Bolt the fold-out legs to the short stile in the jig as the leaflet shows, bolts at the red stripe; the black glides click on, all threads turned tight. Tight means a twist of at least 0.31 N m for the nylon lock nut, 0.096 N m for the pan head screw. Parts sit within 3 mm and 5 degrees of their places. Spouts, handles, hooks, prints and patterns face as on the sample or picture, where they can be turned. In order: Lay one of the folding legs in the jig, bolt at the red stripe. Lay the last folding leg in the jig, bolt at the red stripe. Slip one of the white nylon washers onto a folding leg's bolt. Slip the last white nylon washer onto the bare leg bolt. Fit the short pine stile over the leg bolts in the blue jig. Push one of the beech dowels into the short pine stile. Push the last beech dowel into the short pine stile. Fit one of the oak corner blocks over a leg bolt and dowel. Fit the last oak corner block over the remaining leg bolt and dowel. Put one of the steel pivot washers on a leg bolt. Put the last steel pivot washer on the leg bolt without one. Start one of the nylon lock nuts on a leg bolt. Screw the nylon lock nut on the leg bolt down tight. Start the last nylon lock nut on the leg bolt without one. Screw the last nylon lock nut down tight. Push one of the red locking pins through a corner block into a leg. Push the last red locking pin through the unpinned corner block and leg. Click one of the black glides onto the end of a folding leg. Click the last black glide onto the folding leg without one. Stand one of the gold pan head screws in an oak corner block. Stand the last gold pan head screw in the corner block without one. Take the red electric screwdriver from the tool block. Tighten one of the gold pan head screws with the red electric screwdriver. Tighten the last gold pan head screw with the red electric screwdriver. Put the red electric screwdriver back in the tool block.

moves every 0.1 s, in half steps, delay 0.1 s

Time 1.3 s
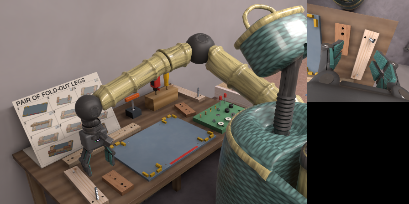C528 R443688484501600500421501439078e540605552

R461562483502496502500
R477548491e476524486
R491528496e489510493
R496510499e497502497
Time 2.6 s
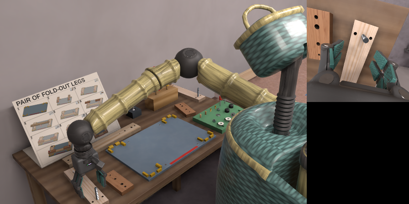C528 R437707481500600500422500438078e531616549

R500528500
R500520500
R500510500
hold
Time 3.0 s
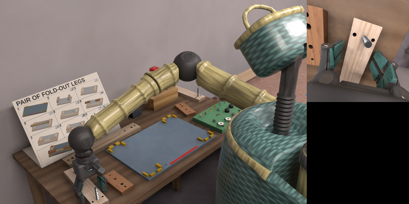C528 R437712481500600499422500438078e531618549

R500500500500500500462
hold
hold
hold
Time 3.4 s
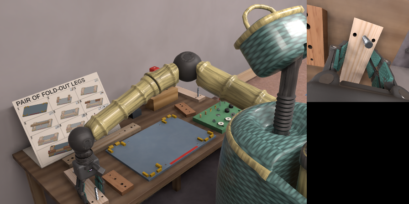C528 R437712481500600499422500438058e531618549

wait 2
R502488500
R503476503
R520464519500498502500
R541458536
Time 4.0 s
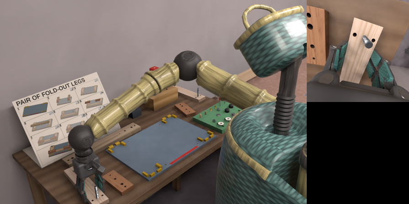C528 R438708482500600499422500437058e533616551

R563462555500496500500e563464549
R575472566500494498500
R580480574
R581484576500496500500
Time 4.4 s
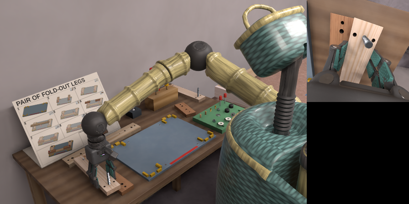C528 R451702494500600499424499435058e549610563

R582488574500494500500
R582490574
R582492574502496498500
R582496574502494498500
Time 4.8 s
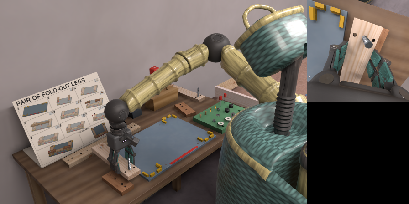C528 R468699510499600499426499433058e568608576

R578502571
R571508565500496498500
R552516549
R532522530
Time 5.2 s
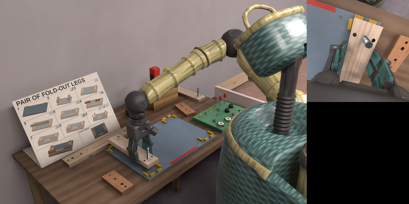C528 R484700525500600500429499430058e585609584

R513516513
hold
hold
hold
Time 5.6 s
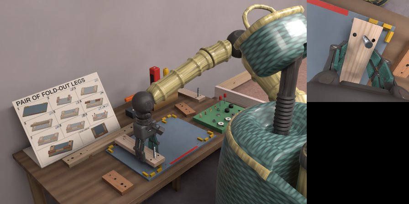C528 R487703528500600500429500430058e587610585

R489500487
R477502474
R474502471
R476502478
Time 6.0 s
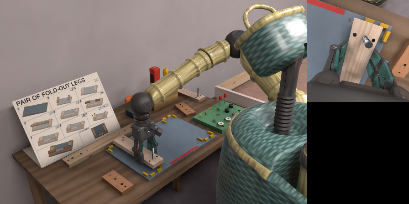C528 R484704524501600500429500430058e582610583

R488506489
R497512497
R500520498
R500526498
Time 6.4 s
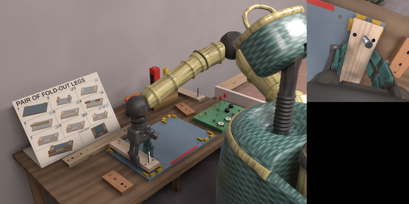C528 R481706522500600500429500430058e579611583

R500518500
hold
hold
R500500498
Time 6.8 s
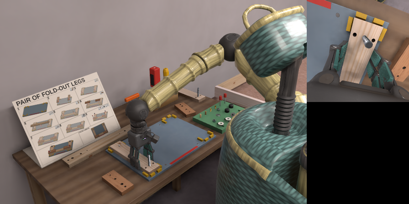C528 R481709522500600500429500430058e579613583

R500502498500500500516
hold
R500500500
hold
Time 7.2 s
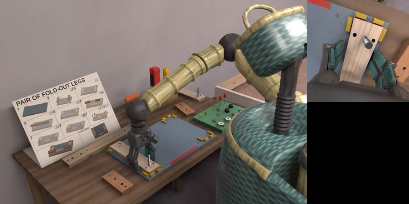C528 R481709522500600500429500430074e579613583

hold
hold
R500480500
R503462503
R519456523500512500500
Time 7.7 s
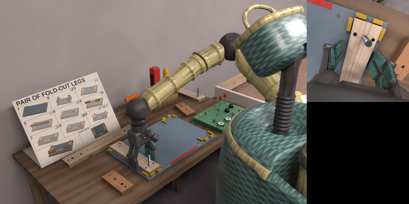C528 R482705523500600500429500430074e580610583

R540464550500526500504
R555470574500544502500
R562476588500558500500
R563480592500564500500
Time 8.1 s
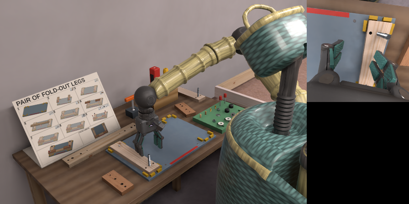C528 R492698537500600500411499454078e597606587

R563486594500566500500
R560486596500564500500
R558486597500564498500
R555488599500564498500
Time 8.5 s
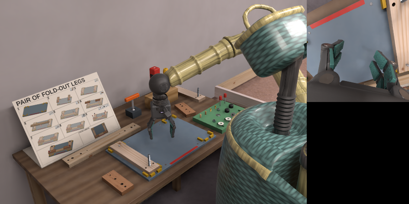C528 R505695558499600499400499501078e617603589

R553488600500564500500
R553490602500564500500
R550488604500564498500
R547490601500564498500
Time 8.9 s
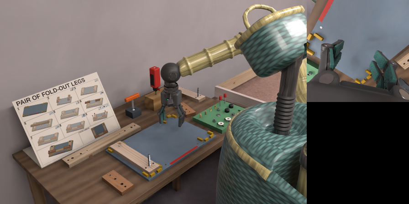C528 R516693580499600499412500548078e633603589

R544490602502564498500
R546490605502564500500
R544492604500564500500
R540494605500564498500
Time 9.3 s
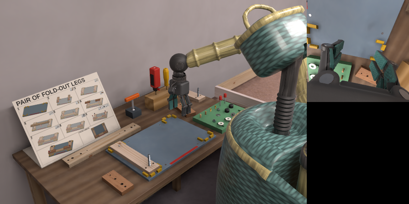C528 R526691603499600499444500583078e643603588

R537494607500564498500
R535492608502564500500
R534494610502564500500
R532496610502564498500
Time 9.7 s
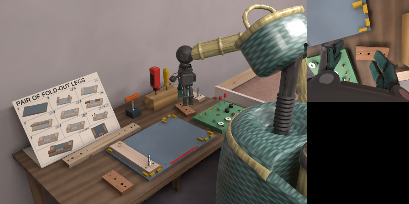C528 R534690627499600499489501599078e645604588

R528498609500564498500
R527498609502564500500
R526502611502564500500
R524506612502564498500
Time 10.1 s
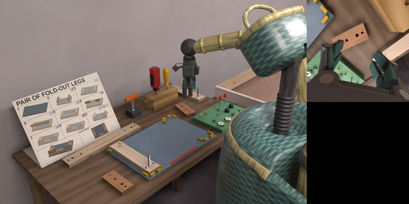C528 R540690651499600499537501593078e642606590

R518510611500562498500
R513518604502552500500
R510526591502538500500
R506532563502520498500
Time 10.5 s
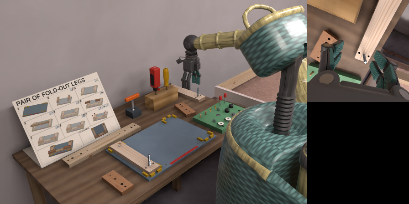C528 R544694673499600499570501572078e632612593

R500532535
R499520512
hold
hold
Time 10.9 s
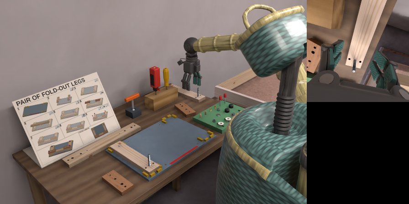C528 R545699678500600500572500570078e629616594

hold
hold
R498500500
R498508500
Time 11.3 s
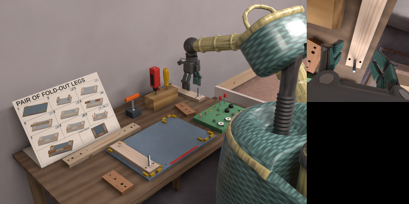C528 R545699678500600500571500570078e629615594

R500524500
R502536500
R502540502502500498500
R502538502
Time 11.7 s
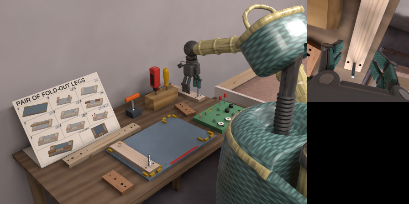C528 R545705678501600501571499570078e628618595

R500534500
R500528500
R500520498
R498512498
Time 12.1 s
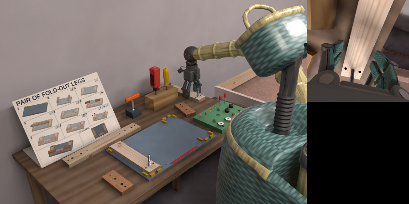C528 R545712678501600501571499570078e628621595

hold
hold
R500498500500500500462
hold
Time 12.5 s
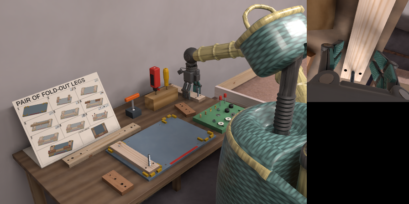C528 R545712678501600501571499570078e628621596

hold
hold
hold
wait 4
R500488500
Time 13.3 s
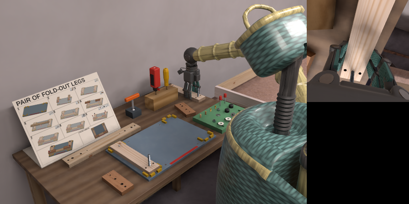C528 R545712678501600501571499570058e628622596

R500472498
R501446494
R507426485
R519412470
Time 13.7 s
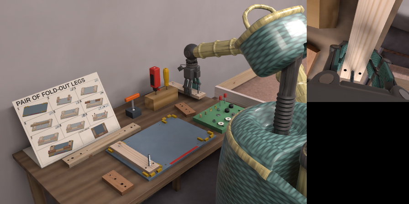C528 R546703677501600501571499570058e630617594

R530414451
R538426433
R541444419
R539460408
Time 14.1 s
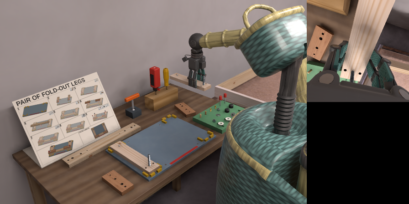C528 R553688664501600502572498570058e646605589

R535472401
R528484396
R519492391
R509500389
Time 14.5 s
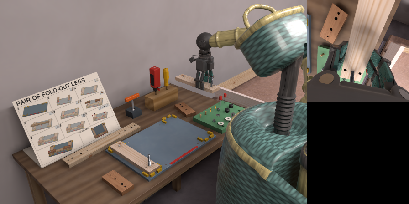C528 R560684643500600502571498570058e662599583

R500504391496500501500
R488510393
R477512394
R464516395
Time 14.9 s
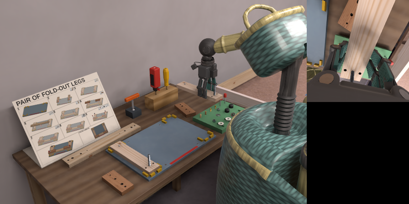C528 R558686620500600501572500570058e668596579

R455516400e479488501
R446520406e464488506
R440522412e451484507
R433520417e439482509
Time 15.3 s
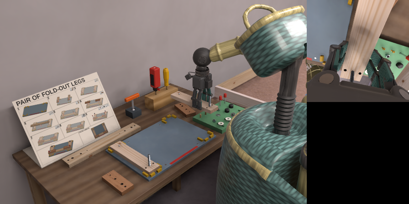C528 R547690600500600500572500570058e660593580

R429522422
R427524432
R431528443
R446526459
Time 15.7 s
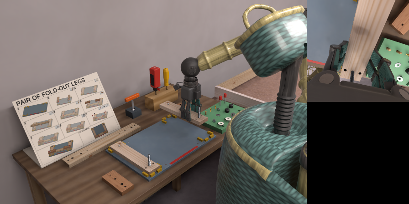C528 R533695585500600500571500570058e644590582

R465524476
R482514490
hold
hold
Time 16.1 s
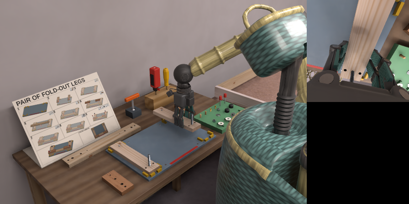C528 R528698582500600500571500570058e638590583

hold
R517506498
R534514495502500500500
R545520494
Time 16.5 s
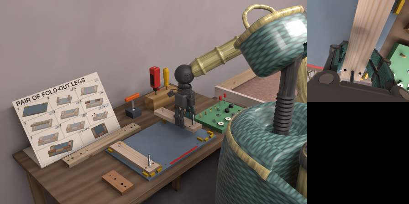C528 R531700582500600500571500570058e641590582

R545520494
R536518496
R527512498
R515512497
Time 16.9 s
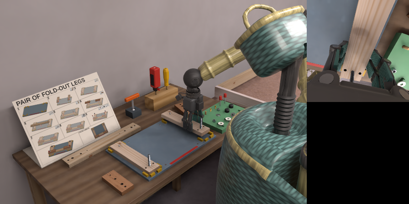C528 R539704581499600500571500570058e648592582

R505514497
R500520500
R500524500
R500516500
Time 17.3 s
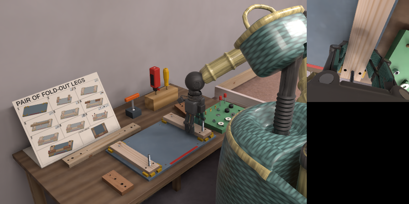C528 R540708581499600501571500570058e648593583

hold
hold
hold
R500502500502498500516
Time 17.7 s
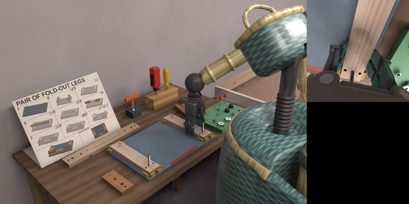C528 R540709581500600500571500570058e647594584

hold
hold
hold
hold
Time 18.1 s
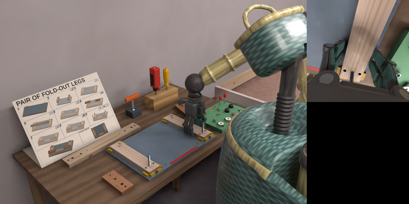C528 R540709581500600501571499571074e647594584

R498500500
hold
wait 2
R500480500
R502460502
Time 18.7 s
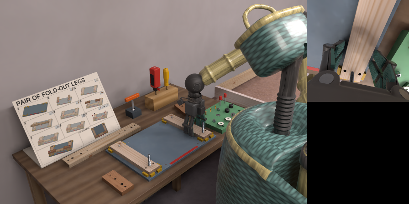C528 R540708581500600501571499571074e647593583

R511450523
R524454549500500500463
R542466567
R557476573e571524494
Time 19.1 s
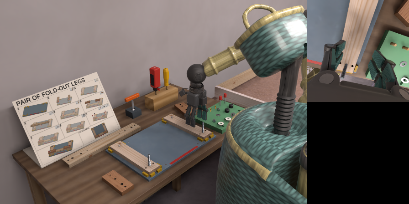C528 R545699590500600501571500571051e656592581

R572482564e582528490
R583486552500500500500e586526483
R591492531
R595496514
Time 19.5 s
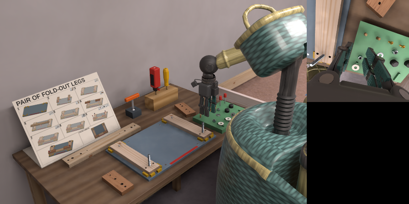C528 R562696602499600500571500571037e675599578

R591504496
R579510485
R555518484
R534522487
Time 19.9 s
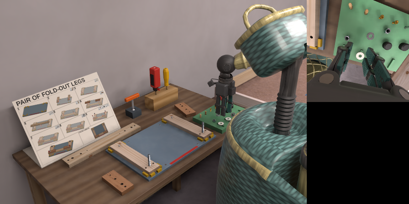C528 R579698600499600501571500571037e692606572

R514514493
R503504497498500500500
hold
hold
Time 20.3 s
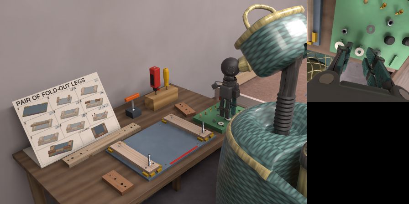C528 R581699599499600500571501571037e694607571

R504510501
R508522502
R506526501
R502522500
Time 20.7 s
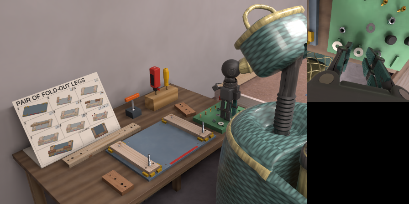C528 R583703600500600500571501571037e694609572

R498514500
R498508500
hold
hold
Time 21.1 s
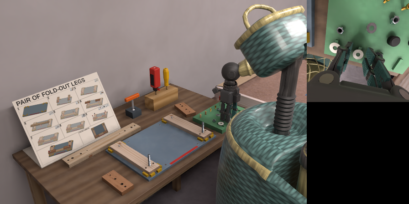C528 R583706600500600500571500571037e694609572

R500500498500500498479
hold
hold
hold
